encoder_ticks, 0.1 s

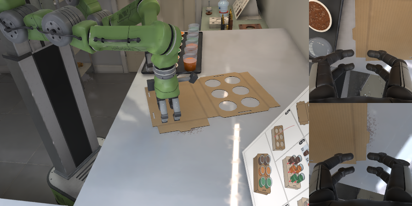R joints -8 29 49 15 145 117 -160, 624 -102 61, -5 6 -100, 64 -77 -8, 28, tips 18 -22 131, 18 22 131, -18 22 131, -18 -22 131. L joints -8 -29 63 81 125 146 -100, 426 136 59, 5 -7 -100, 64 -77 8, 27, tips 18 22 130, 18 -22 131, -18 -22 131, -18 22 131. Torso joints 745. Base. Camera 964 -642 545, -48 67 -56, 85 53 -9
1955,2376,2606,2220,3696,3379,223,28,18,-22,131,18,22,131,-18,22,131,-18,-22,131,1959,1720,2762,2971,3470,3710,914,27,18,22,130,18,-22,131,-18,-22,131,-18,22,131,745,0,0,2048

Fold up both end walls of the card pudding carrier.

1961,2362,2600,2229,3705,3363,225,28,18,-22,131,18,22,131,-18,22,131,-18,-22,131,1956,1731,2722,2985,3495,3677,941,27,18,22,131,18,-22,131,-18,-22,131,-18,22,131,745,0,0,2048
